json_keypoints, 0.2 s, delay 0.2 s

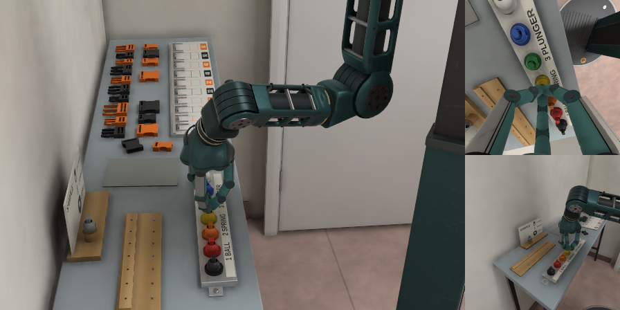R 296 190 56, 1 0 -100, -94 33 -1, 0, tips 0 -7 153, 6 4 153, -7 4 153. Base. Camera -186 1033 738, 39 -77 -51, -89 -46 0
{"arm": {"points": [295.7, 189.8, 176.4, 305.9, 186.6, 56.4, 287.0, 193.3, 56.3], "thumb": [0.0, -6.8, 152.7], "index": [6.1, 3.5, 152.9], "middle": [-6.6, 3.8, 152.6]}, "base": [0.0, 0.0, 0.000]}

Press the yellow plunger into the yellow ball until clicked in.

{"arm": {"points": [296.2, 190.0, 176.4, 305.6, 186.4, 56.4, 286.8, 193.1, 56.4], "thumb": [0.0, 3.2, 147.7], "index": [-7.8, -4.4, 144.9], "middle": [5.0, -3.0, 145.8]}, "base": [-0.3, 0.0, 0.000]}
